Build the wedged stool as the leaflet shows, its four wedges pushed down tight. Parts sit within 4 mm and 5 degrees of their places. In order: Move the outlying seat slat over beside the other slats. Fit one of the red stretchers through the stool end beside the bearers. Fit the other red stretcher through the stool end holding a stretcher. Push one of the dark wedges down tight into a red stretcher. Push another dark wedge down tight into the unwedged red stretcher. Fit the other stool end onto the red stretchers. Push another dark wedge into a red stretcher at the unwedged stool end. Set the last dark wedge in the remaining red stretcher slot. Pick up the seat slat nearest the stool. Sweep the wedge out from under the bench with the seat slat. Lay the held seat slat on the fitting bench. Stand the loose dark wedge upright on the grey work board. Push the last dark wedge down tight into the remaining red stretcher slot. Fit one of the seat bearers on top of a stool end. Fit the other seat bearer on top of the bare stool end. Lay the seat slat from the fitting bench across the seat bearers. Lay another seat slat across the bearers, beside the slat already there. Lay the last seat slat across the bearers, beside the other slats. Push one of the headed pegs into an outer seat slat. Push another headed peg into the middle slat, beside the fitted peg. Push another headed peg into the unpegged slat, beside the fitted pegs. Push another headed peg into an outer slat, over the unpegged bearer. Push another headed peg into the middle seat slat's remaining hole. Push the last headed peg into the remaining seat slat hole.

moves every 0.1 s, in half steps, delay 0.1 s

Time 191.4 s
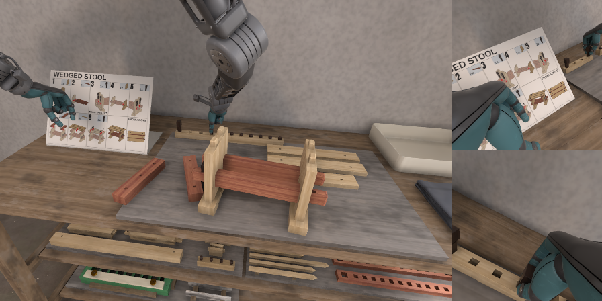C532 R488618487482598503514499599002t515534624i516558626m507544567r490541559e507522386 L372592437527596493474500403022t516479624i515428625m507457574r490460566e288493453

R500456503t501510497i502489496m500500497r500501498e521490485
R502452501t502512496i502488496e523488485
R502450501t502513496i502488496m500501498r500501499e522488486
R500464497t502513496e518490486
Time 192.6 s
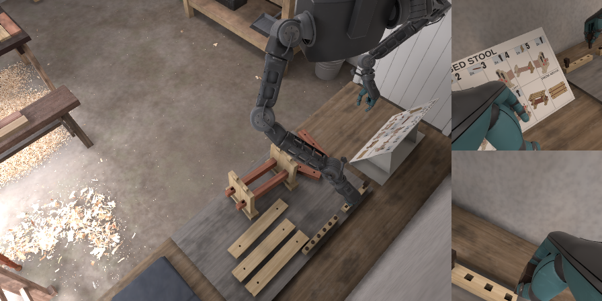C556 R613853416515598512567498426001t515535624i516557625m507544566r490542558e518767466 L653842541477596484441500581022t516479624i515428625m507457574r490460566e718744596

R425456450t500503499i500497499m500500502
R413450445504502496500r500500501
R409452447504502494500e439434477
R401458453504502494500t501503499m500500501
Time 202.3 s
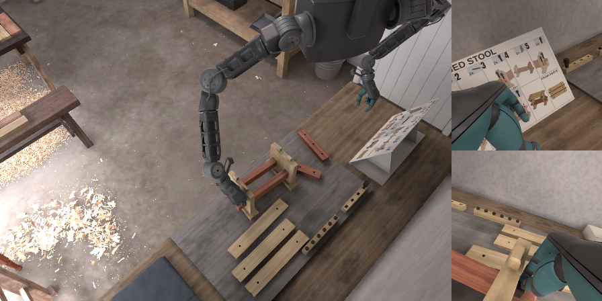C556 R499847417523596517559500419000t513545623i517552625m506545563r490543556e473742493 L653842541477596484441500581022t516479624i515428625m507457574r490460566e718744596

hold
Rt506526488
R500508506
R496490502
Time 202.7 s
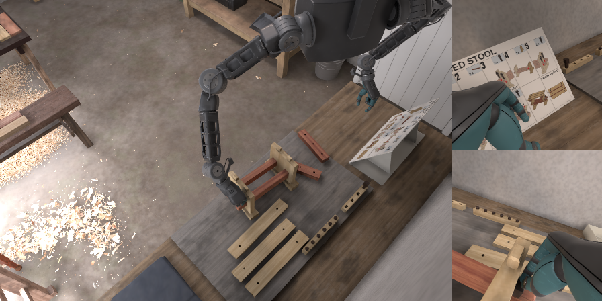C556 R499848417523596517559500419000t512546623i517552625m506545563r490543556e473742493 L653842540477596484441500581022t516479624i515428625m507457574r490460566e718744596

R492466494t507525488i505474486
R489434481t506514493i503484492m500500502r500499502
R494414468t504493500i499504499m500499507r500498506
R512408463500502500500t504478501i499519500m500499509r500499507
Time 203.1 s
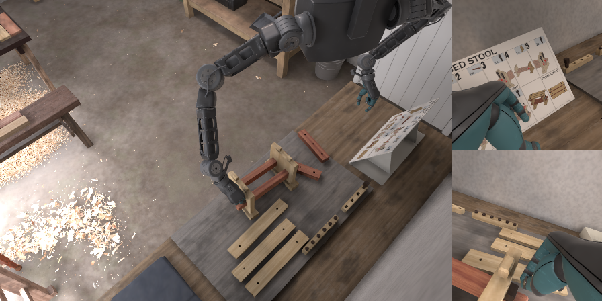C556 R498834413522596517559501419000t513542623i516553624m506544567r490541560e470734492 L653842541477596484441500581022t516479624i515428625m507457574r490460566e718744596

R528410460t502478501i498520501r500499506
R536410456i499516501m500500505r500499505
R537412452
R543422446
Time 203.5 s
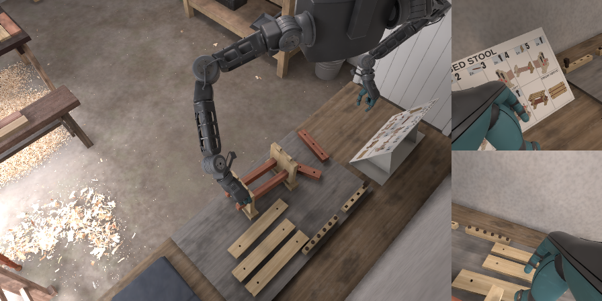C556 R504817404522596517558501419021t515522624i515572625m507544574r490540566e468724490 L653842541477596484441500581022t516479624i515428625m507457574r490460566e718744596

R549434441
R555458437e520534471
R551482437e530548462
R543496448e530546464
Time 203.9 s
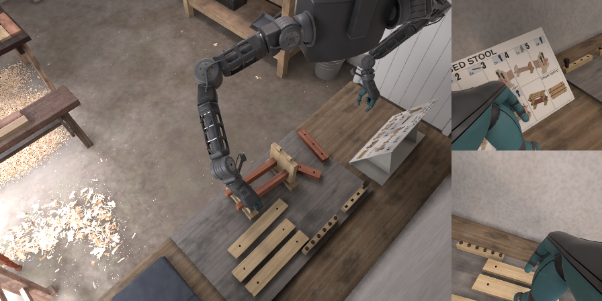C556 R514808392522596517559501419022t515521624i515572625m507544574r490540566e472730484 L653842541477596484441500581022t516479624i515428625m507457574r490460566e717744596

R532500462e525532473
R515500481
hold
R500502500
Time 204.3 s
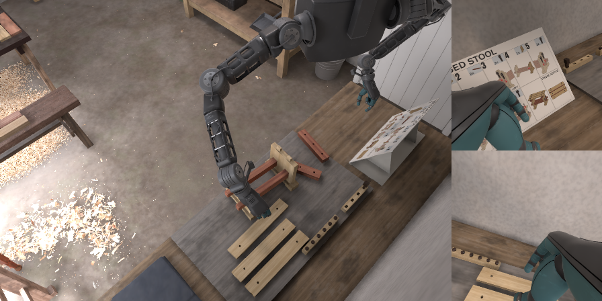C556 R519807387522596517559501419022t515521624i515572625m507544574r490540566e475734480 L653842541477596484441500581022t516479624i515428625m507457574r490460566e717744596

hold
hold
R502504502
R508516506502498502500
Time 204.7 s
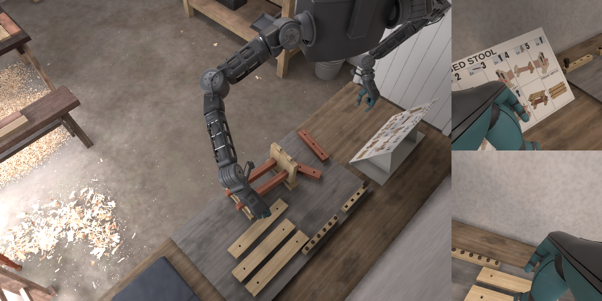C556 R519808387522596517559501419022t515521624i515572625m507544574r490540566e475734480 L653842541477596484441500581022t516479624i515428625m507457574r490460566e717744596

R521534511504498504500
R533550516506498506500
R543566524508496506500e522540495
R556578529510496507500e528552494
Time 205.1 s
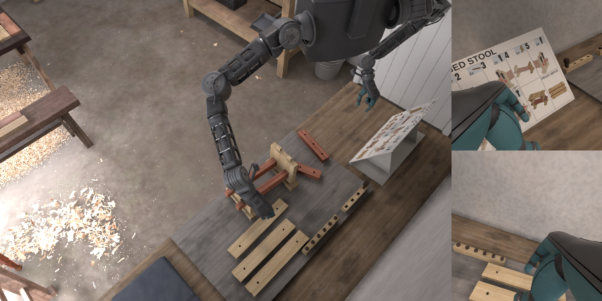C556 R525817390518596521560506420022t515521624i515572625m507544574r490540566e478739479 L653842541477596484441500581022t516479624i515428625m507457574r490460566e717744596

R568590536511496509500e534558494
R580596542509494512500e540560496
R591598549509492514500e548564497
R601600556509492514500e554568501
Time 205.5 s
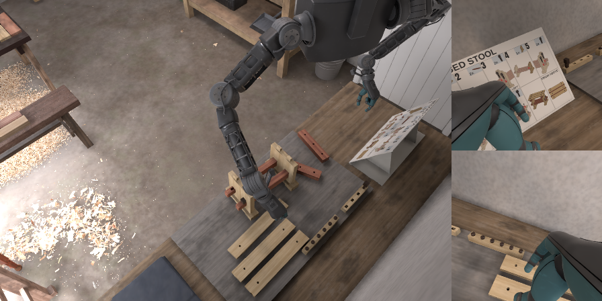C556 R541837399510595529562517424022t515521624i515572625m507544574r490540566e486752478 L653842541477596484441500581022t516479624i515428625m507457574r490460566e717744596

R613596560505492512500e560570505
R622592563501492512500e567570508
R632582565499492512500e573568514
R638570566497492510500e577566518
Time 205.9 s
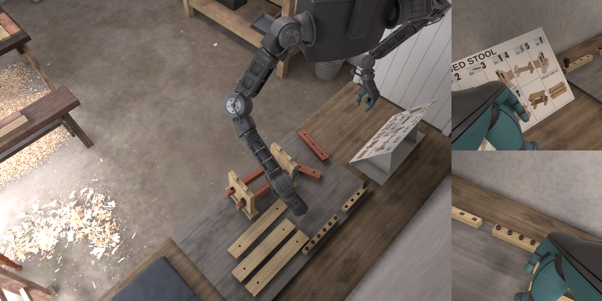C556 R565856412500595531565524428022t515521624i515572625m507544574r490540566e500767480 L653842541477596484441500581022t516479624i515428625m507457574r490460566e717744596

R644556566492492506500e579560522
R646542564490494505500e582554526
R646528562488494501500e584548529
R644516560486496499500
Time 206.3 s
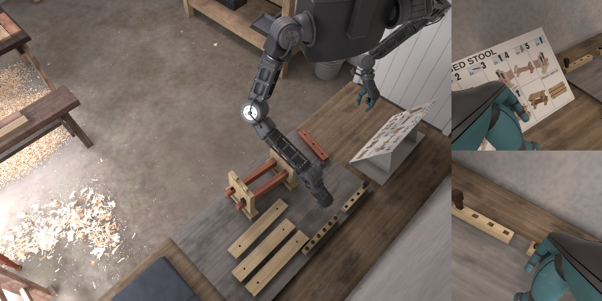C556 R596865425496597525568522429022t515521624i515572625m507544574r490540566e518778485 L653842541478596484441500581022t516479624i515428625m507457574r490460566e717744596

R639502556484496497500
R633490551484498495500
R621480543484498493500
R608476538486500493500
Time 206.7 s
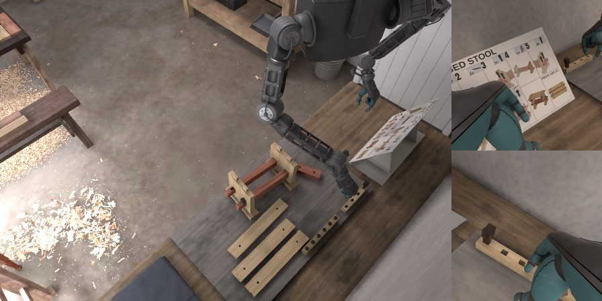C556 R623863436499599514569511429022t515521624i515572625m507544574r490540566e533785491 L653842541478596484441500581022t516479624i515428625m507457574r490460566e717744596

R594474533488500493500
R580474526490500493500
R559478521492500494500
R541482516494502496500
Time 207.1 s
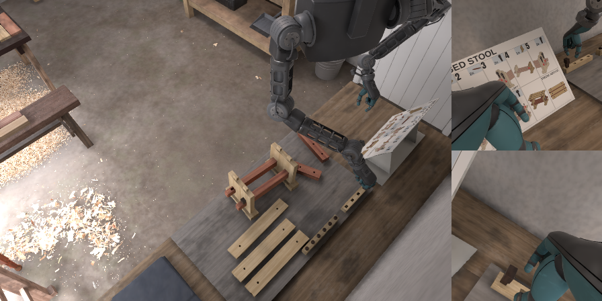C556 R641858441504600507569502428022t515521624i515572625m507544574r490540566e543787496 L653842541477596484441500581022t516479624i515428625m507457574r490460566e717744596

R525488509496500496500
R510494503498500498500e502500498
hold
hold
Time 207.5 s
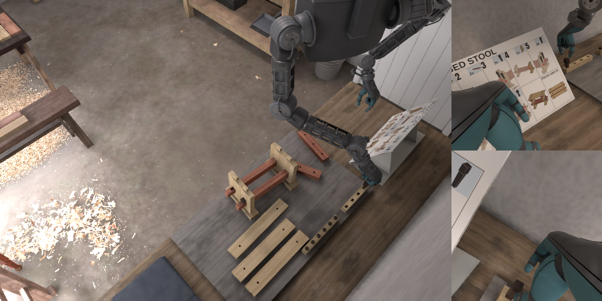C556 R644856443505600505569500428022t515521624i515572625m507544574r490540566e545787497 L653842541477596484441500581022t516479624i515428625m507457574r490460566e717744596

hold
R500518500498502500500
R500534500496502502500
R498538502496502502500
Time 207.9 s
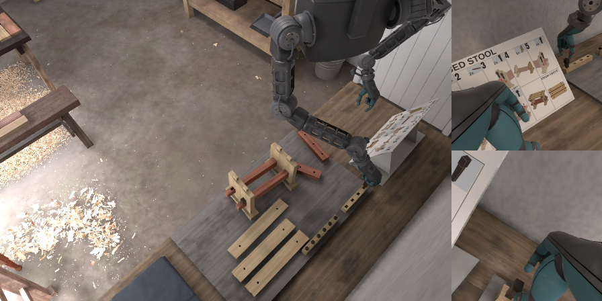C556 R644861443504600503568500427022t515521624i515572625m507544574r490540566e546787497 L653842541477596484441500581022t516479624i515428625m507457574r490460566e717744596

R500532500
R498532500
R500532500t501505500i500495500
R500532500
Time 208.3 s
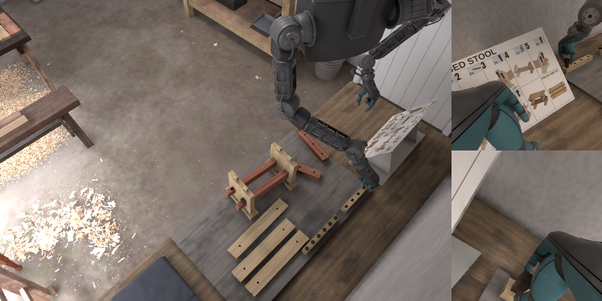C556 R644867443504600502568499427021t515522624i515571625m507544574r490540566e549787498 L653842541477596484441500581022t516479624i515428625m507457574r490460566e717744596

R500528500t500505500i500495500
R500518500t500504500i500495500
Rt500504500i500495500
Rt500504500i500495500
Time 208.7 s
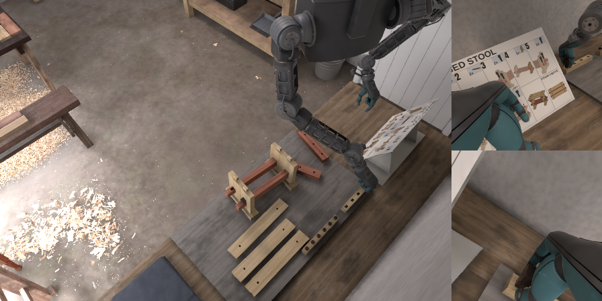C556 R644871442504600502568499427011t515528624i515565626m507544574r490540566e551787498 L653842541477596484441500581022t516479624i515428625m507457574r490460566e717744596

Rt500504500i500494500
Rt499504500i500494500
Rt500504500i501494500
R500500500t500504500i501494500
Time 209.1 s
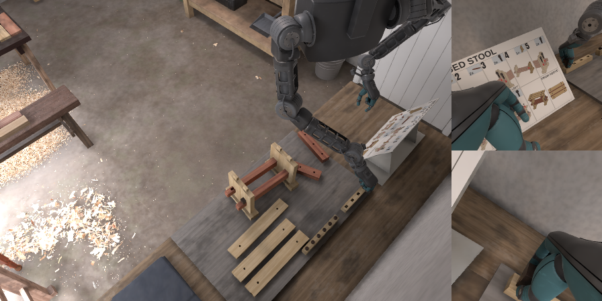C556 R644871442504600502568499427003t515532624i516558626m507544574r490540566e551787498 L653842541477596484441500581022t516479624i515428625m507457574r490460566e717744596

Rt500504500i500497500
Rt500501500i500497499
Rt500506498i501491497m500500499r500500499
Rt501511496i502486495m500500497r500500497
Rt502514495i503484494
Rt501509497i502489496m500500497r500500497
Rm500500497r500500497
Rm500500497
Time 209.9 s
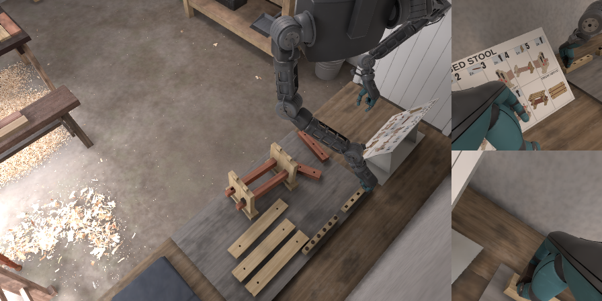C556 R644871442504600502568499427000t515535624i516556626m507544571r490540563e551787498 L653842541477596484441500581022t516479624i515428625m507457574r490460566e717744596

R500496502m500500497r500500497
R500488502
R500478500i502489496m500500497r500501497
R500470500t501511497i502487495m500500497r500501497
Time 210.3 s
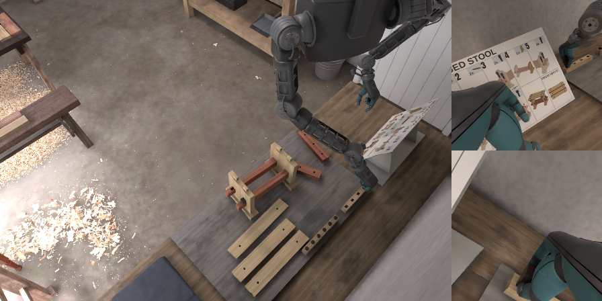C556 R644870443504600502568499427000t515535624i516556626m507544568r490540559e550787498 L653842541477596484441500581022t516479624i515428625m507457574r490460566e717744596

R500468500t501512496i502486494m500500497
R500460500t501513496i502485494m500500497r500501498
R500454498m500501498
R500452498r500502499
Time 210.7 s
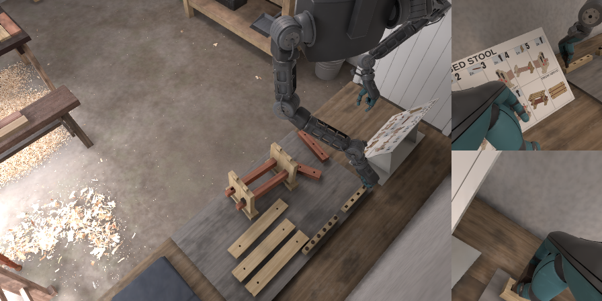C556 R644862443504600502568499427000t515535624i516555625m507544564r490542556e547787498 L653842541477596484441500581022t516479624i515428625m507457574r490460566e717744596

R500462500i502487495
R500478502t501508497i501491497m500500499
Rt501505499i501495499
Rm500500501r500499501
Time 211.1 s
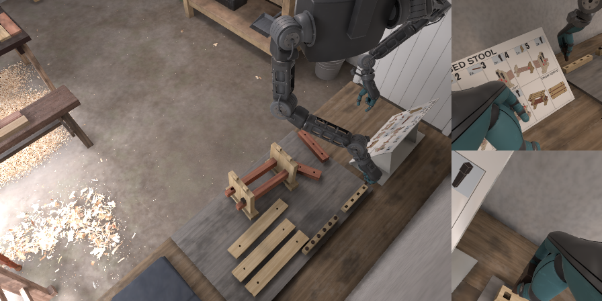C556 R644856443504600502568499427001t515534624i516555625m507545563r490543556e545787499 L653842541477596484441500581022t516479624i515428625m507457574r490460566e717744596

Ri501494498r500499502
R498498496i501494498m500499502
R487492483t501505498i501495498m500499502
R470486466502500498500i500496499r500500501e473494475
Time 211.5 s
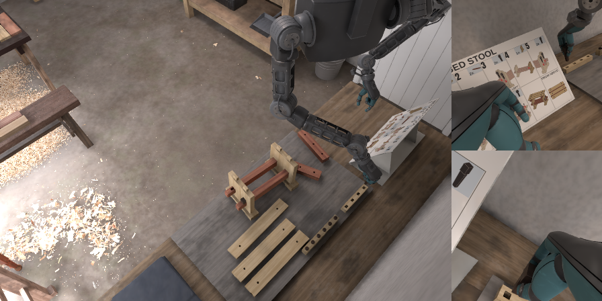C556 R643856442504600502568499427001t515534624i516555625m507544564r490542557e544787498 L653842541477596484441500581022t516479624i515428625m507457574r490460566e717744596

R451478445502502498500t501505499m500500502r500499502e458490464
R438472431502502498500t501504499
R432468424502502498500m500500502
R430466422502502496500i501496499r500500501
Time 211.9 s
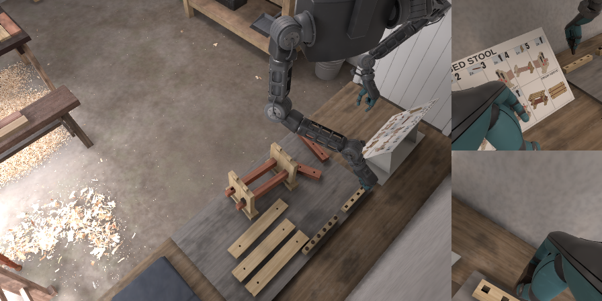C556 R633851430505600504567499426001t515533624i516556626m507544566r490541559e535785490 L653842541477596484441500581022t516479624i515428625m507457574r490460566e717744596

R427466420504502496500
R427468420
R424470424502502498500
R418472430502502496500
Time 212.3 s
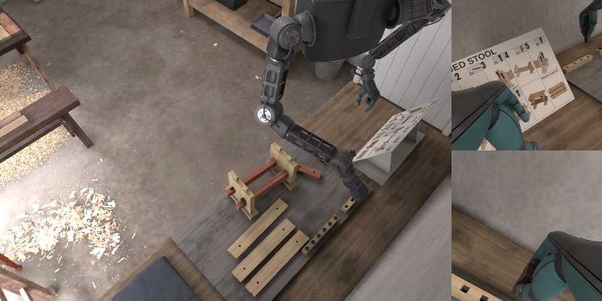C556 R618844414508600505567499425001t515533624i516556626m507544567r490542560e525779482 L653842541477596484441500581022t516479624i515428625m507457574r490460566e717744596

R408474439504502496500
R403480447504502496500
R398486462504502496500
R392490472504502496500
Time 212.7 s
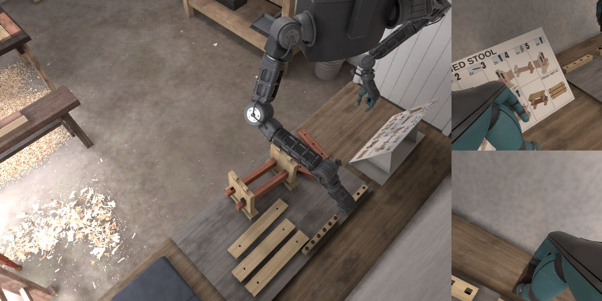C556 R599839402511599507565498424001t515533624i516556626m507544567r490542560e512773478 L653842541477596484441500581022t516479624i515428625m507457574r490460566e717744596

R389494482504504496500
R389498488504504496500
R390500494504502496500
R388500494504502496500
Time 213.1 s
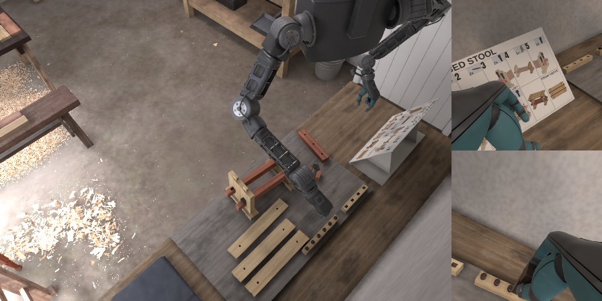C556 R576838398514598510564499423001t515533624i516556626m507544567r490542560e499766481 L653842541477596484441500581022t516479624i515428625m507457574r490460566e718744596

R387500492504502496500
R388500494504502496500
R388500494504504496500
R388500494504504496500
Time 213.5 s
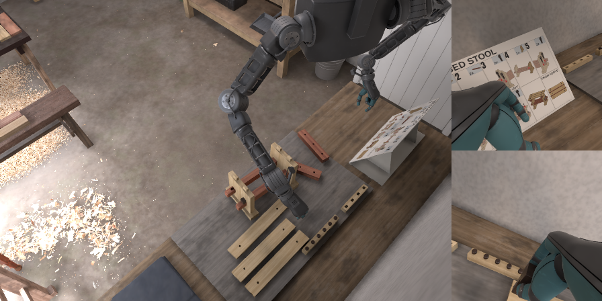C556 R553838397517598512563498422001t515533624i516556626m507544567r490542560e489759484 L653842541477596484441500581022t516479624i515428625m507457574r490460566e718744596

R390500494504502496500
R390500494504502496500
R389500492504502496500
R388502494504502496500
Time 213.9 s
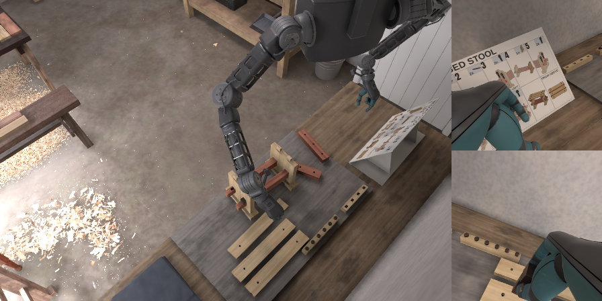C556 R529838396521597514561498421001t515533624i516556626m507544567r490542560e485757486 L653842541477596484441500581022t516479624i515428625m507457574r490460566e717744596

R390500494504502496500
R390500496504504496500t500505499i500495498e499492486
R390500502504504496500t501506499e501490484
R391500516504502496500m500500499r500500499e499490488
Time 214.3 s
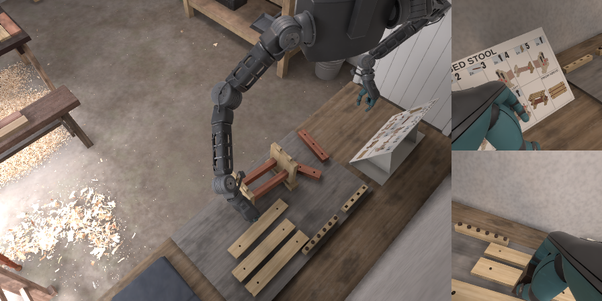C556 R506838394525596516559498419001t515533624i516555626m507544567r490542560e485755484 L653842541477596484441500581022t516479624i515428625m507457574r490460566e718744596

R404500541504502496500
R417502565
R441502589t500504499i500496499
R468500602m500500501r500500501
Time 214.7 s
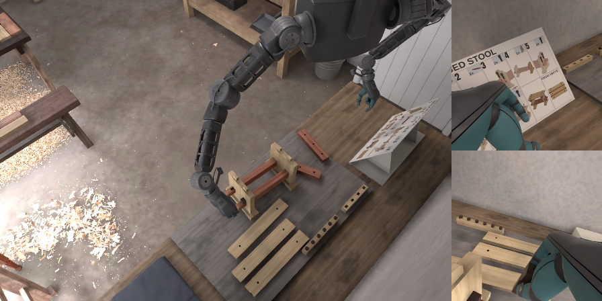C556 R487839404527595517558498419001t516534624i516556625m507544567r490542559e480752491 L653842541477596484441500581022t516479624i515428625m507457574r490460566e718744596

R488500607
R494500601e459456582
R497504586i501495498e471464564
R500510568t501506498i501494498e485478549
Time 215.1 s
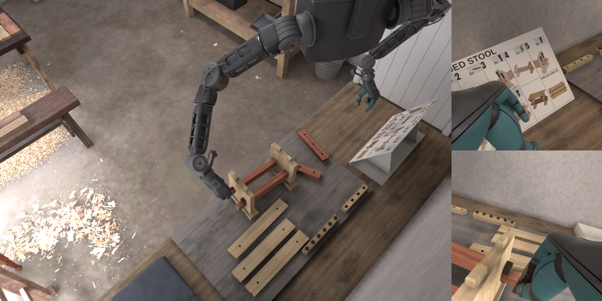C556 R484838425527595517558498418001t515534624i516556626m507544567r490542560e471744508 L653842541477596484441500581022t516479624i515428625m507457574r490460566e718744596

R506522544500500500500t501505498i501495498m500500499r500500499e498500530
R511530523498500502500t501504499i501496499e505512514
R508520508m499500500r499500500
R504508502m500500501r500500501
